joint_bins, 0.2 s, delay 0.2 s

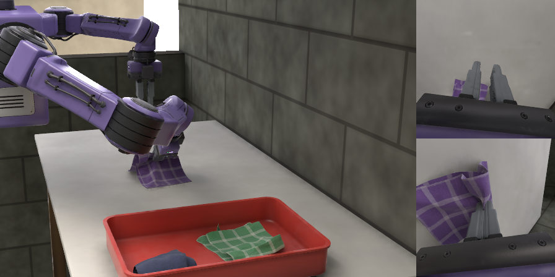R joints 59 46 96 111 -75 -50 64, 420 3 63, -2 72 -70, -2 70 72, 3. L joints 93 63 85 118 -55 -106 -1, 443 232 162, -1 0 -100, 100 1 -1, 20. Torso joints 762. Base. Camera 26 -1511 550, 32 91 -27, 94 -33 1

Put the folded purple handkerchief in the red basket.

136 137 134 140 138 118 136 0 128 128 128 128 128 128 128 54 128 128 128 128
